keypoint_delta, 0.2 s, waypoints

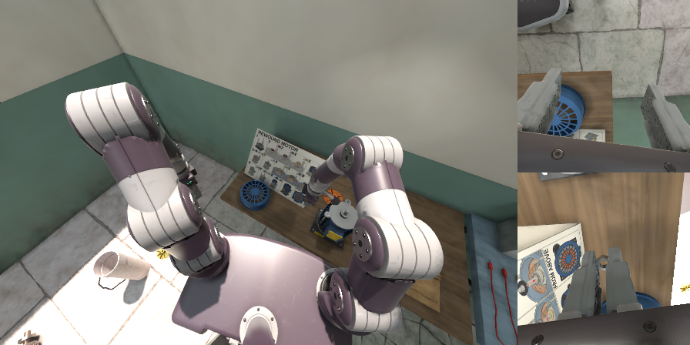R 230 742 346, 0 100 1, -47 1 -88, 12. L -274 617 346, 0 100 0, -72 0 69, 80. Base. Camera 914, 0 82 57, 100 0 0

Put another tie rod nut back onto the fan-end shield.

R513471491486500489513499505 L500500500500500500500500500 B500500500
